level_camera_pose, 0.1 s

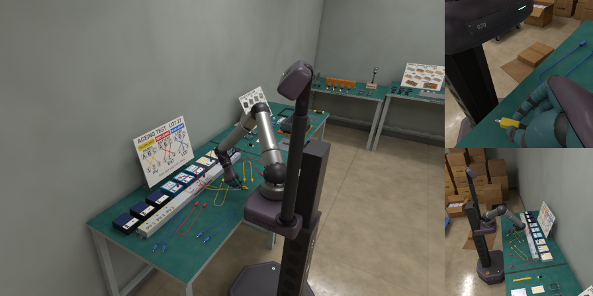R 111 964 1347, 62 77 -12, -19 0 -98, 0, tips 16 38 124, 16 59 125, 6 45 63, -10 42 57, -22 42 52. Base. Camera 1040, 0 47 88, 100 0 0
R528741587562577488481500402000t500500500i500500500m500500500r500500500l500500500 B500500500

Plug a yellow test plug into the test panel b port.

R521730578564574477465500406000t502513495i502486495r499500499l500500499
